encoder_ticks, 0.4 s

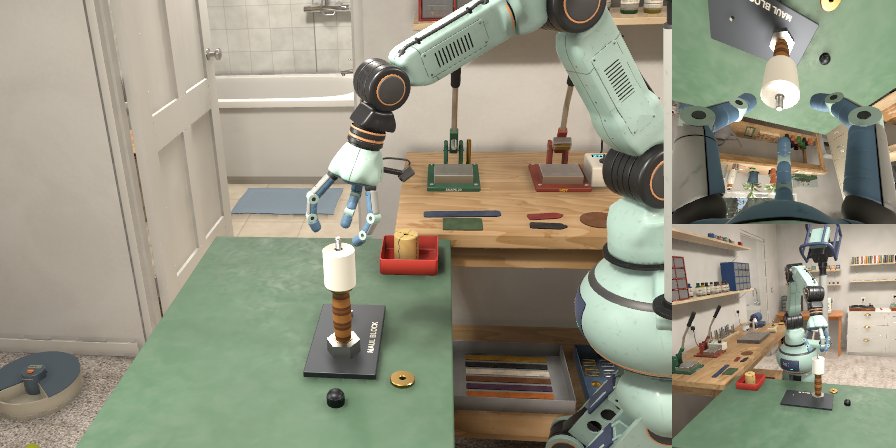R joints -39 19 89 -7 49 -54, 463 356 257, 26 18 -95, -11 98 16, 68, tips 0 -43 146, 36 21 146, -36 21 146. Torso joints 285. Base. Camera 51 1406 765, 34 -85 -41, -94 -35 -5
1609,2262,3057,1966,2601,1435,68,0,-43,146,36,21,146,-36,21,146,285,0,0,2048

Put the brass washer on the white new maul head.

1522,2233,3083,1949,2676,1489,70,0,-43,146,38,22,146,-37,21,146,285,0,0,2048
